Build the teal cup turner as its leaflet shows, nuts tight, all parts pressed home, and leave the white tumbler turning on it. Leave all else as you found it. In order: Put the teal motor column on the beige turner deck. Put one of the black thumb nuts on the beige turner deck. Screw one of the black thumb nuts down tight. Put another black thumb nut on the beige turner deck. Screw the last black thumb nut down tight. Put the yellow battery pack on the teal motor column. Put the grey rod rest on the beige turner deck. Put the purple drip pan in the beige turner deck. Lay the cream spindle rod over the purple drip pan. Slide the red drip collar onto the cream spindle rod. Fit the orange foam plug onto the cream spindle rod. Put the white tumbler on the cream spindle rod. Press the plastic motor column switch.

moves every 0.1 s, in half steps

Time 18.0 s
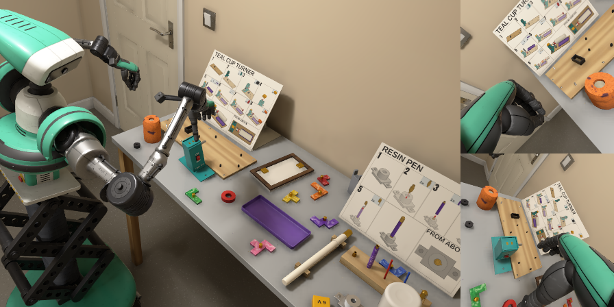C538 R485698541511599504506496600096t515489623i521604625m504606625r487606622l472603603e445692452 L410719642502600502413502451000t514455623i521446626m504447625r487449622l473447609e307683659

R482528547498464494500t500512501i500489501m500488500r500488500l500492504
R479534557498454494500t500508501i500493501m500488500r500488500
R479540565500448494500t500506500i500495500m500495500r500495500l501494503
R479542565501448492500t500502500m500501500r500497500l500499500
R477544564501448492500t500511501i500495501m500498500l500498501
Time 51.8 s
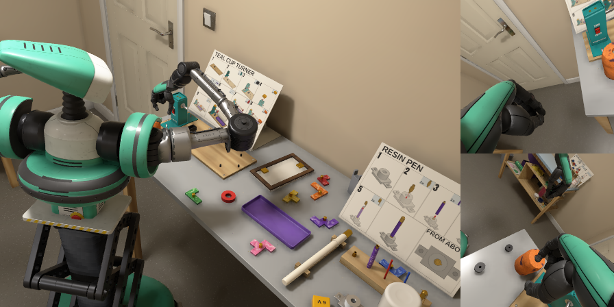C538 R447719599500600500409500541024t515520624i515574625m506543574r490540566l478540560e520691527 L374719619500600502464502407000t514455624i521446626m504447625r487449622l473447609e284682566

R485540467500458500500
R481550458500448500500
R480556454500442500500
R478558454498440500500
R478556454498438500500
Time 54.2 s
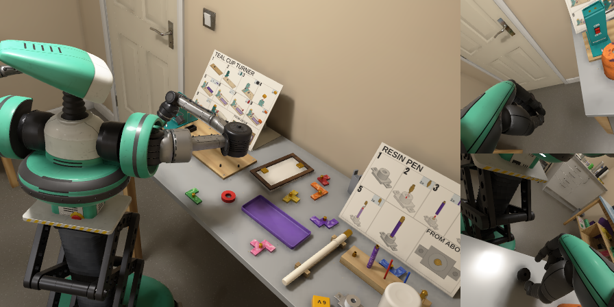C538 R438752580500600500409500458024t515520624i515574625m506543574r490540566l478540560e516702534 L374719619500600502464502407000t514455624i521446626m504447625r487449622l473447609e284682566

R498546506500514500500
R500552504
R500544500
R500524500
R500508500
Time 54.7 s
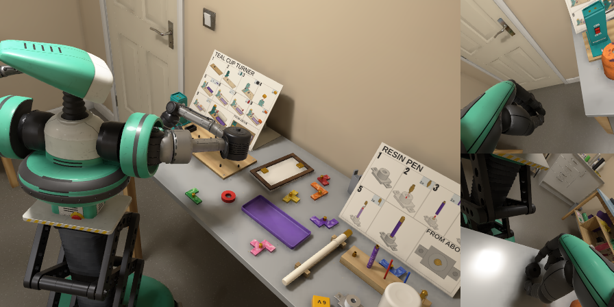C538 R438763581500600500407500464024t515520624i515574625m506543574r490540566l478540560e516706533 L374719619500600502464502407000t514455624i521446626m504447625r487449622l473447609e284682566

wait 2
Rt500503500i500498500
Rt500505500i500496500
Rt500505500i500496500
Rt500504500i500496500
Rt500504500i500496500
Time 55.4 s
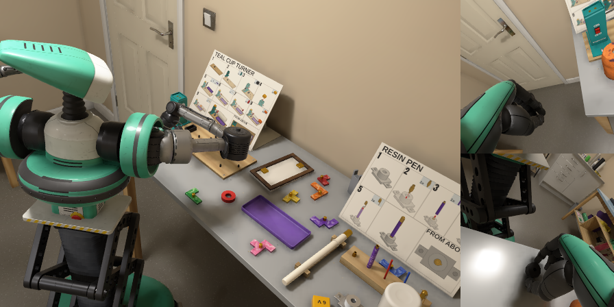C538 R438763581500600500407500464017t515525624i515570625m506543574r490540566l478540560e516706533 L374719619500600502464502407000t514455624i521446626m504447625r487449622l473447609e284682566

Ri500496500
Rt500504500i500496500
Rt499500500i500499500
Rt500506498i500494498m500500499r500500499l501500499
Rt500510497i501490497m500500497r500500497l501500497
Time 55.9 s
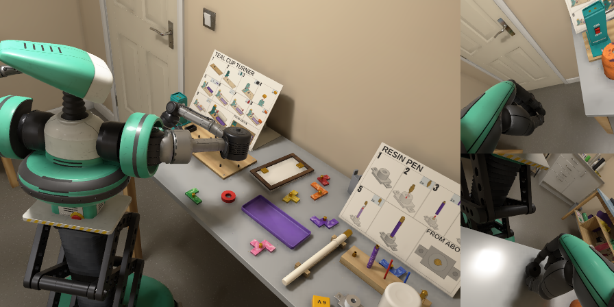C538 R438763581500600500407500464012t515528624i515566625m506543573r490540565l479540559e516706533 L374719619500600502464502407000t514455624i521446626m504447625r487449622l473447609e284682566

Rt501511497i501489497
Rm500500497r500500497l500500497
Rt501511497m500500497r500500497l500500498
Ri502489497m500500497r500500497l500500498
Rt501512497m500500497r500500497l501501498
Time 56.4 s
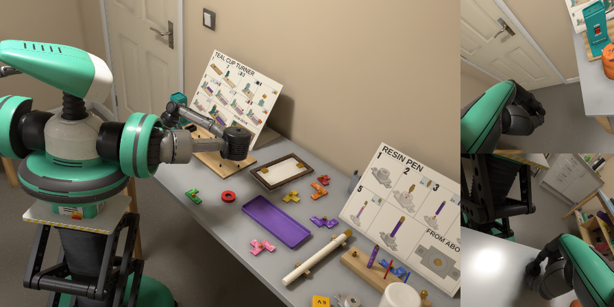C538 R438763581500600500407500464011t515529624i515566625m506544569r490540561l479540555e516706533 L374719619500600502464502407000t514455624i521446626m504447625r487449622l473447609e284682566

Ri502488497m500500497r500500497l501501498
Rm500500497l500501498
Rt501513497i501487497m500500497r500501498l500500498
Ri502486496l500500498
Rt502514496m500501498r499501499l500501498
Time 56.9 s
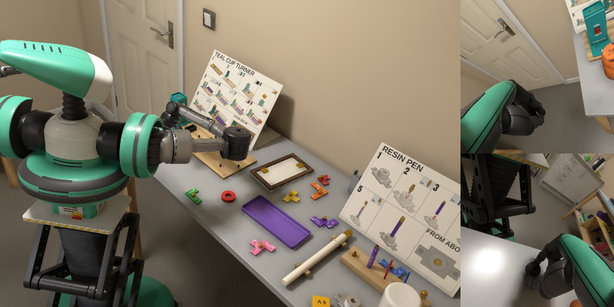C538 R438763581500600500407500464010t515529624i515566625m506544564r491541558l479541552e516706533 L374719619500600502464502407000t514455624i521446626m504447625r487449622l473447609e284682566

Ri502485496r499501499
Rt502515496m500501499
R500496500i502485495r500501499
R502478500t501516495i503484495r500502499
R506456504500502500500e504480500
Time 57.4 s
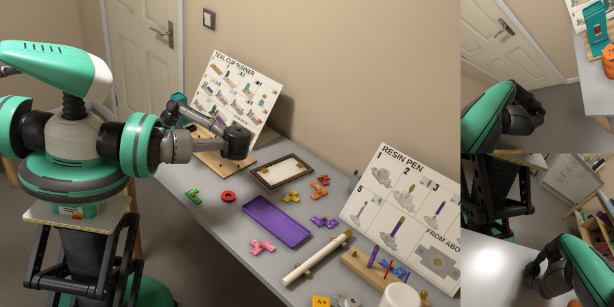C538 R438760581500600500407500464011t516529624i515565625m506545563r490543556l478542551e516706533 L374719619500600502464502407000t514455624i521446626m504447625r487449622l473447609e284682566

R518444524500512502500t501517495e504474498
R533444545498520502500
R551448564498526504500i502483495
R560456573498528504500t501518494i502483494
R568458578500530504500i503482494
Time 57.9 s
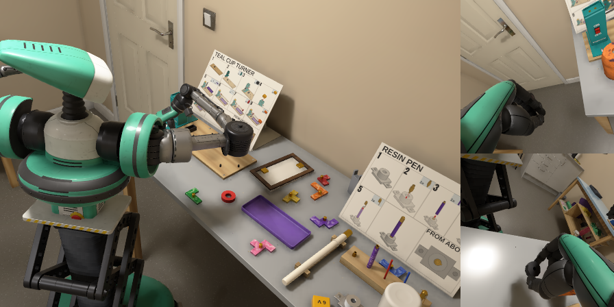C538 R449747595498600499401497483011t515530624i515565625m506545563r490543556l478542551e517701532 L374719619500600502464502407000t514455624i521446626m504447625r487449622l473447609e284682566

R570458576500530504500
R573460572500528504500
R573460572500526504500e495486518
R572460574500526504500e492482521
R572462576500528502500
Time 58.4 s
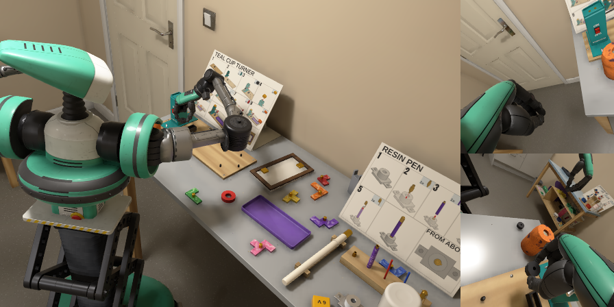C538 R468737615493600499401493508010t515530624i516565625m506545563r490543556l478542551e516698536 L374719619500600503464502407000t514455624i521446626m504447625r487449622l473447609e284682567

R568466580500530502500
R566470583500530502500t503518494
R559478589500532502500
R549488594500534500500
R524506600498538498500
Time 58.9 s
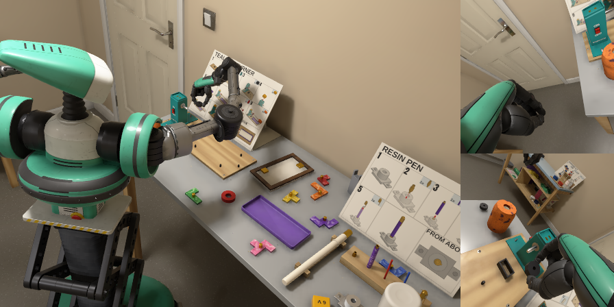C538 R482731638491600500407491536010t516530624i516565625m506545563r490543556l478542551e508696549 L374719619500600503464502407000t514455624i521446626m504447625r487449622l473447609e284682567

R500524600498538494500
R469544588501534492500e452500550
R450558572501528490500e459506537
R446568552501522492500
R453572536501516492500
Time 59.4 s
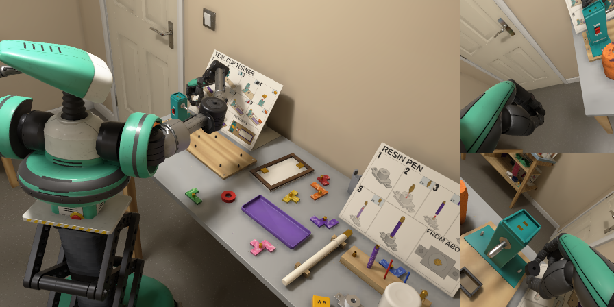C538 R473744656496600500419497559010t516530624i516565625m506545563r490543556l478542551e495697561 L374719619500600502464502407000t514455624i521446626m504447625r487449622l473447609e284682566

R470562522502510494500
R485548509
R496526502
R498510500
hold
R500500500
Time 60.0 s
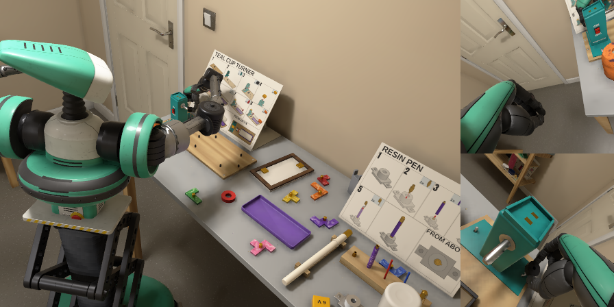C538 R470752658498600501421498561010t516530624i516565625m506545563r490543556l478542551e493701563 L374719619500600503464502407000t514455624i521446626m504447625r487449622l473447609e284682566

R500502498
R504508494
R507514491500500498500
hold
hold
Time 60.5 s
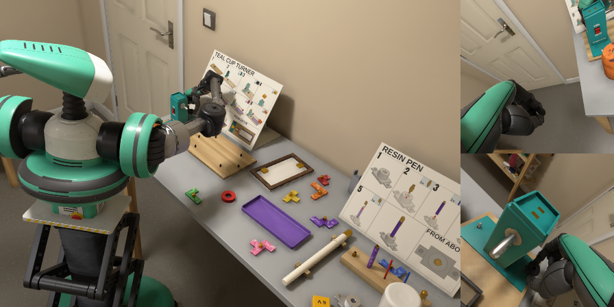C538 R472755657499600501421499561010t516530624i516565625m506545563r490543556l478542551e494702561 L374719619500600502464502407000t514455624i521446626m504447625r487449622l473447609e284682566

R498500500
hold
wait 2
R500500500
R500502502
R500504502
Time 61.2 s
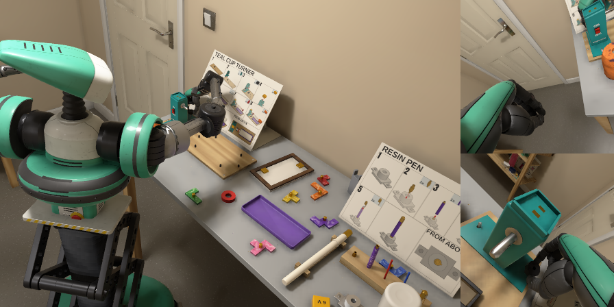C538 R471755658499600501421499561010t516530624i516565625m506545563r490543556l478542551e494702562 L374719619500600502464502407000t514455624i521446626m504447625r487449622l473447609e284682566

R500504502
R500504502
R500504502
R500504502
hold
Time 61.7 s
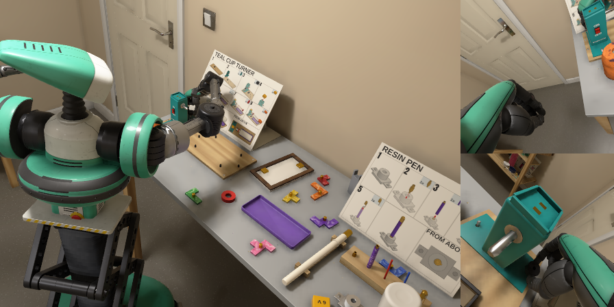C538 R471756658499600501421499561010t516530624i516565625m506545563r490543556l478542551e493703562 L374719619500600502464502407000t514455624i521446626m504447625r487449622l473447609e284682566

R500504500
R500508498
R500512498
R500512498
R500508500t503518495
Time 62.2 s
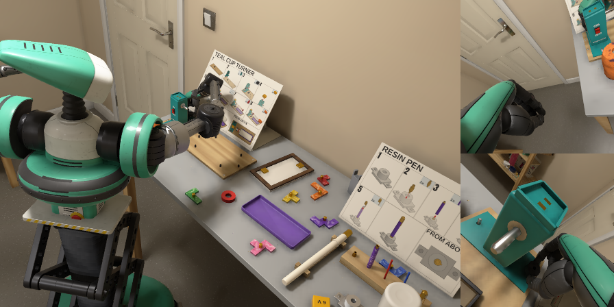C538 R471758658499600501421499561010t516530624i516565625m506545563r490543556l478542551e493704562 L374719619500600502464502407000t514455624i521446626m504447625r487449622l473447609e284682566

hold
R500500500
hold
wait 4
Rt501511497i501489497m500500501r500500501l500500501
Rt500498500i500503500m500500502r500499502 Li499503499
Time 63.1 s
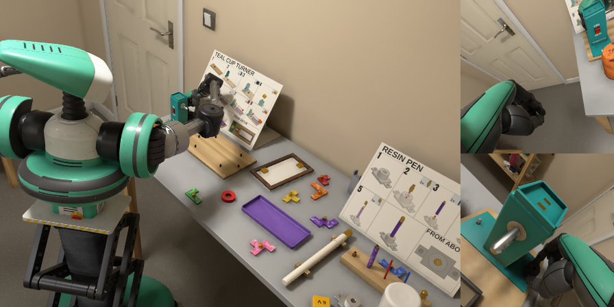C538 R471758658499600501421499561011t516529624i516566625m506545563r490543556l478542551e493704562 L374719619500600503464502407000t514455624i521446626m504447625r487449622l473447609e284682566

Rt499495500i501505500m500500503r500499502l500499502
Rt495497500i506503500r500499502l501499502
Rt488501500i511499500m500500502r500500502
Rt485506500i513494500m500500502l501500502
Rt489508500i510492500r500500501
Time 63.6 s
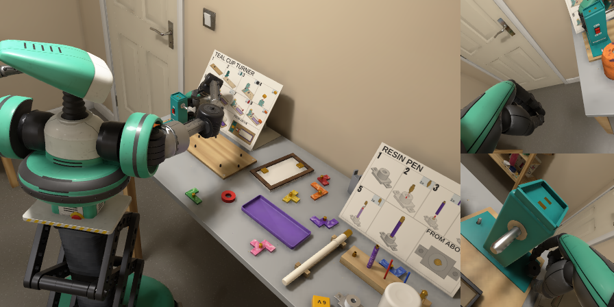C538 R471759658499600501421499561011t503529624i530566625m506545567r490542560l479541554e493704562 L374719619500600502464502407000t514456624i521446626m504447625r487449622l473447609e284682566

Rt498509500i503491499m500500502r500500501
Rt507513499i495487497r500500501
Rt512515498i491483495l500500501
Rt513509499i491486496r500500501
Rt513509498i492486495
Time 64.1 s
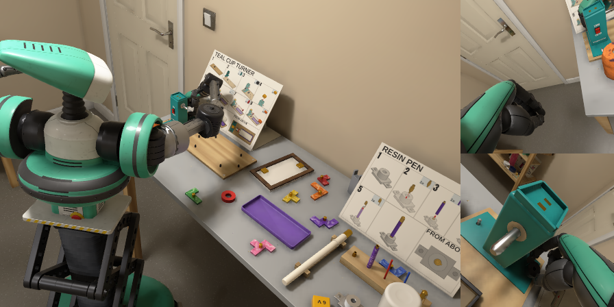C538 R471758658499600501421499561002t504537625i530562626m506545569r490542561l479541555e493704562 L374719619500600502464502407000t514456624i521446626m504447625r487449622l473447609e284682566

Rt513509497i492486494m500500501
R502500498t513511496i493485494
Rt513512496i492485494
Rt513513495
Rt513515494i494483493
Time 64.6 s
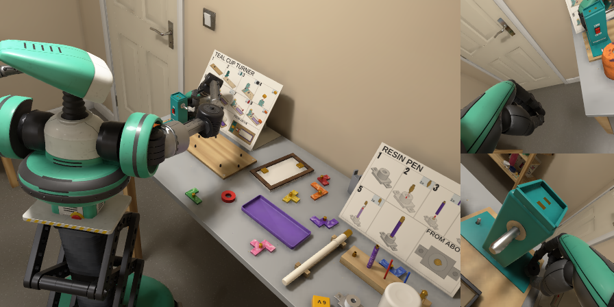C538 R471758658499600501421499561008t510532624i521565626m506545570r490542561l479541555e492704562 L374719619500600502464502407000t514456624i521446626m504447625r487449622l473447609e284682566

Rt512516494
Ri497482494
Rt504498500i497500500
Rt503496500i498503500
Rt502495500i500504500
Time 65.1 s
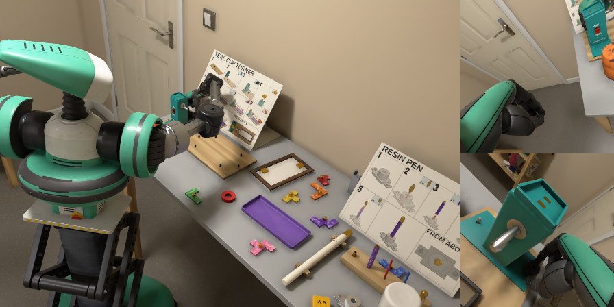C538 R472758658499600501421499561014t517528624i515568626m506545570r490542561l479541555e493704562 L374719619500600502464502407000t514456624i521446626m504447625r487449622l473447609e284682567

Rt498496500i504503500
Rt490499500i510500500
Rt485504500i515496500
Rt485508500i514493500
Rt493509499i507492499
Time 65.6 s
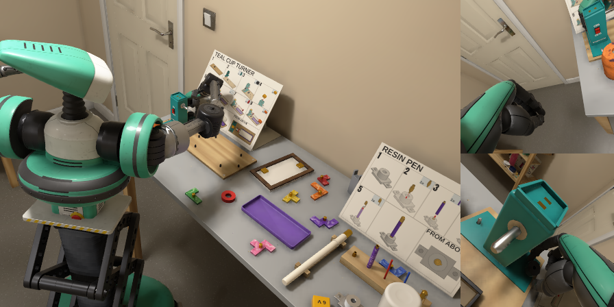C538 R471758658499600501421499561009t501530625i532565626m506545570r490542561l479541555e493704562 L374719619500600502464502407000t514456624i521446626m504447625r487449622l473447609e284682566

Rt503512499i497488498
Rt511515498i492484496
Rt512514497i491483494
Rt513509499i492486495
Rt513509498
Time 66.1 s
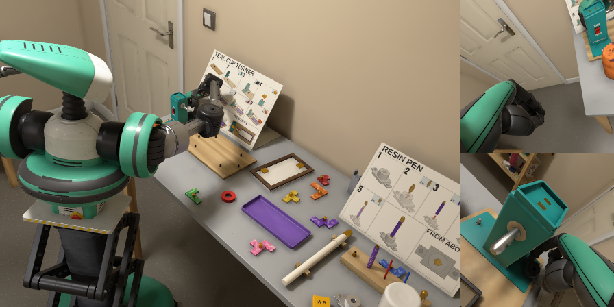C538 R471758658499600501421499561002t505536624i530562626m506545570r490542561l479541555e493704562 L374719619500600502464502407000t514456624i521446626m504447625r487449622l473447609e284682566

Rt513510497i491486494
Rt514511496
Rt514513495i492484493
Ri493484493
Rt511515494
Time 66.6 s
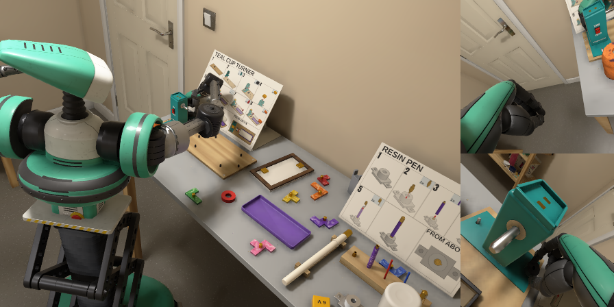C538 R471758658499600501421499561009t512532625i521565626m506545570r490542561l479541555e493704562 L374719619500600502464502407000t514456624i521446626m504447625r487449622l473447609e284682566

Rt510517494i497482494
hold
Rt502497500i497501500
Rt501494500i499504500
Rt499495500i501504500
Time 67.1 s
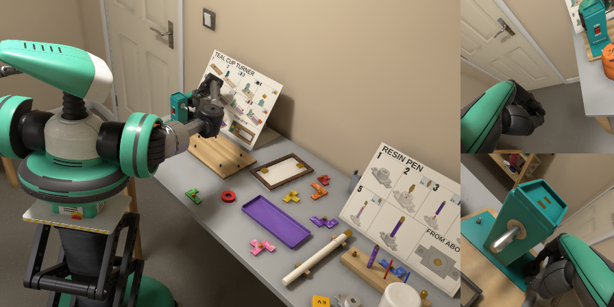C538 R471758658499600501421499561015t518527624i515568625m506545570r490542561l479541555e493704562 L374719619500600502464502407000t514456624i521446626m504447625r487449622l473447609e284682566

Rt493498500i507502500
Rt486502500i513498500
Rt484506500i515493500
Rt489508500i510492500
Rt499511499i501490498
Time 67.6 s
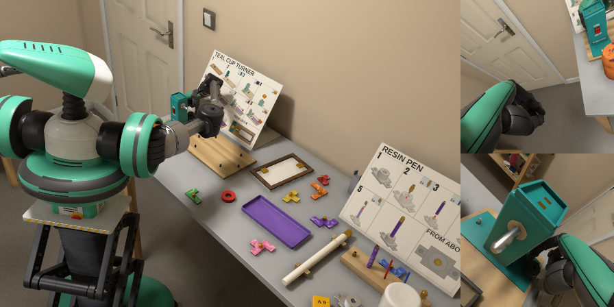C538 R471758658499600501421499561007t500532625i533563626m506545570r490542561l479541555e493704562 L374719619500600502464502407000t514456624i521446626m504447625r487449622l473447609e284682566

Rt508514498i493486496
Rt513516497i491483494
Rt513509499i492486496
hold
Rt513509498i492486495
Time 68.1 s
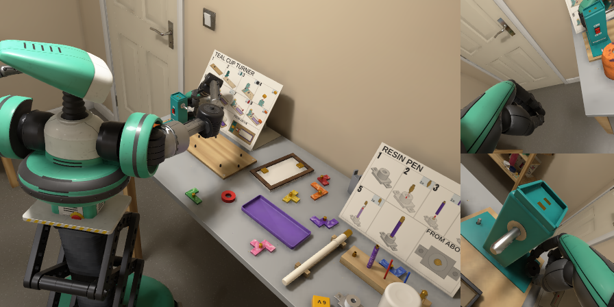C538 R471758658499600501421499561003t506536625i529563626m506545570r490542561l479541555e493704562 L374719619500600502464502407000t514456624i521446626m504447625r487449622l473447609e284682566

Rt513510496i492485494
Rt513512495i492484493
Rt513514494i493484493
Rt512515494i494483493
Rt511517494i495482494
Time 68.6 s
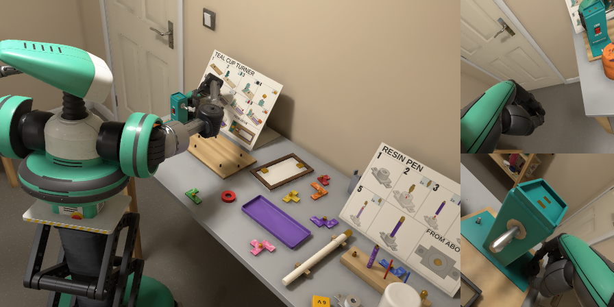C538 R472759658499600501421499561009t514531624i519566626m506545570r490542561l479541555e493704562 L374719619500600502464502407000t514456624i521446626m504447625r487449622l473447609e284682566

hold
Rt502498500i497500500
Rt501495500i499503500
Rt500495500i500504500
Rt496497500i505503500
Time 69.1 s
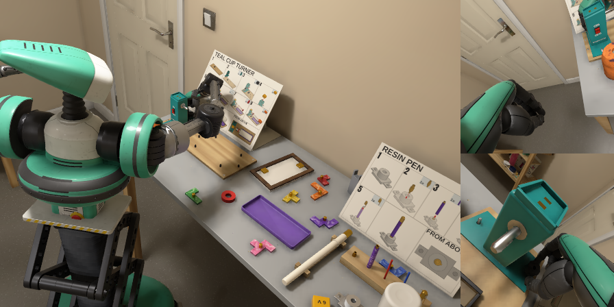C538 R471758658499600501421499561016t518526624i515569626m506545570r490542561l479541555e493704562 L374719619500600502464502407000t514456624i521446626m504447625r487449622l473447609e284682566

Rt488501500i511500500
Rt484505500i515495500
Rt486507500i513492500
Rt495509499i505491499
Rt505513499i496487497
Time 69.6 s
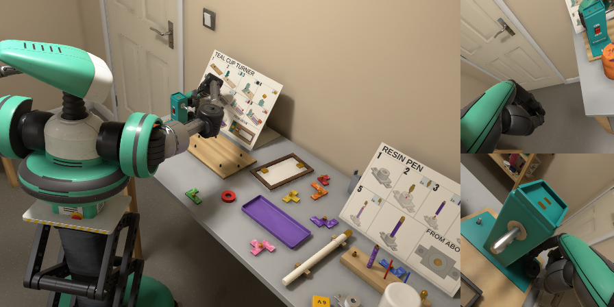C538 R471758658499600501421499561005t501534624i533562626m506545570r490542561l479541555e493704562 L374719619500600502464502407000t514456624i521446626m504447625r487449622l473447609e284682566

Rt512516498i491483495
Rt513509499i491485495
Rt513509498
Ri492486495
Rt513511496i492485494
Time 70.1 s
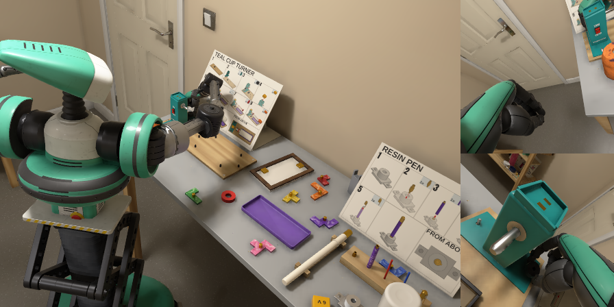C538 R471758658499600501421499561004t506534625i529563626m506545570r490542561l479541555e493704562 L374719619500600502464502407000t514456624i521446626m504447625r487449622l473447609e284682566

Ri492485494
Rt513513495i492484493
Rt512515494i493483493
Rt511516494i494482493
Ri496482494
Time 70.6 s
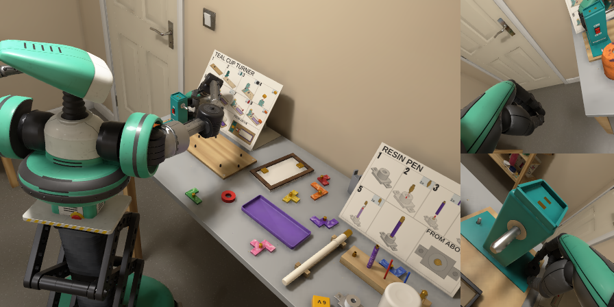C538 R471759658499600501421499561010t516530625i517566626m506545570r490542561l479541555e493704562 L374719619500600502464502407000t514456624i521446626m504447625r487449622l473447609e284682566

Rt503500500i496499500
Rt501497500i499502500
Rt500495500i500504500
Rt498497499i503503499
Rt491499499i508501499
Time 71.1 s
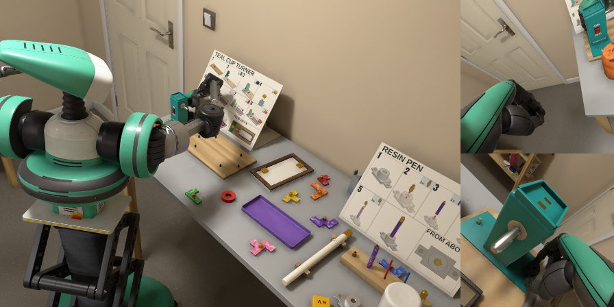C538 R471758658499600501421499561017t517526624i517569625m506545570r490542561l479541555e493704562 L374719619500600502464502407000t514456624i521446626m504447625r487449622l473447609e284682566

Rt486504500i514497500
Rt484507500i514493500
Rt491508500i509492500
Rt501511499i500489498
Rt510515498i493485496
